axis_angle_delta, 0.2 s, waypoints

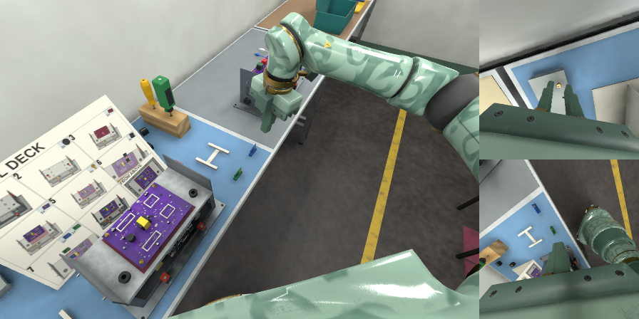R 483 -179 245, 2 10 -99, -89 -45 -6, 0. L 408 630 50, 1 -1 -100, 26 -97 1, 22. Base. Camera 112 -18 645, 58 -14 -80, -24 -97 0

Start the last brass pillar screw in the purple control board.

right position: 0.0 0.0 0.0; gripper: 0.0
left position: 0.1 0.0 -1.2; rotation: 0.98 -0.21 0.06 0.1
base: 0.0 0.0 0.0
